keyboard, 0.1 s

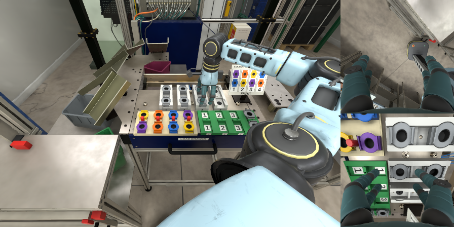R 154 428 493, 0 100 -1, -1 1 100, 72, tips 19 -44 131, 19 44 131, -19 44 131, -19 -44 131. L -530 56 -184, 0 100 0, 74 0 67, 112, tips 19 66 131, 19 -66 131, -19 -66 131, -19 66 131. Base. Head -42 48. Camera 504, 0 75 67, 100 0 0

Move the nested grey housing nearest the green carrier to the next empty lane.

R> a3 f3 w1
